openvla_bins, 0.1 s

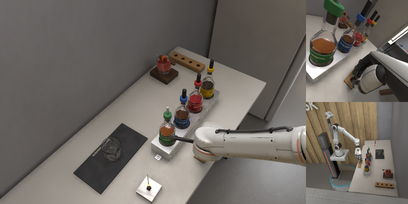R 200 190 985, 3 67 75, 39 -69 60, 16, tips 22 48 177, 34 85 178, 9 85 178, -14 57 94, -31 56 85. Base. Camera 916, -3 -67 -74

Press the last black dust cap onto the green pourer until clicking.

128 128 128 128 128 128 16 128 130 128 128 126 128 128 126 128 128 128 128 128 128 128 128 128 128
